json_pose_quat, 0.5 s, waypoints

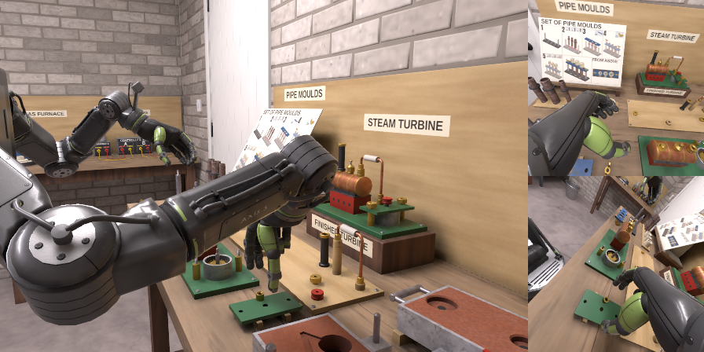R 492 -273 925, -3 3 -100, 6 100 2, 69, tips 15 5 124, 24 89 125, 6 89 126, -10 40 66, -22 39 60. L 457 188 1058, 23 -60 -77, -93 -36 0, 62, tips 15 -8 124, 21 -85 125, 4 -86 126, -13 -86 122, -28 -88 109. Camera 252 -819 1196, 40 90 -18, 91 -41 -1
{"right": {"position": [0.492, -0.273, 0.925], "rotation": [0.015, -0.029, -0.999, -0.012], "gripper": 0.069, "thumb": [0.015, 0.005, 0.124], "index": [0.024, 0.089, 0.125], "middle": [0.006, 0.089, 0.126], "ring": [-0.010, 0.040, 0.066], "little": [-0.022, 0.039, 0.060]}, "left": {"position": [0.457, 0.188, 1.058], "rotation": [0.195, 0.774, -0.533, 0.281], "gripper": 0.062, "thumb": [0.015, -0.008, 0.124], "index": [0.021, -0.085, 0.125], "middle": [0.004, -0.086, 0.126], "ring": [-0.013, -0.086, 0.122], "little": [-0.028, -0.088, 0.109]}}

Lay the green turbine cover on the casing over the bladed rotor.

{"right": {"position": [0.491, -0.280, 0.870], "rotation": [0.001, 0.008, -1.000, -0.004], "thumb": [0.015, 0.004, 0.125], "index": [0.024, 0.089, 0.126], "middle": [0.006, 0.089, 0.125], "little": [-0.021, 0.039, 0.060]}, "left": {"little": [-0.027, -0.087, 0.109]}}
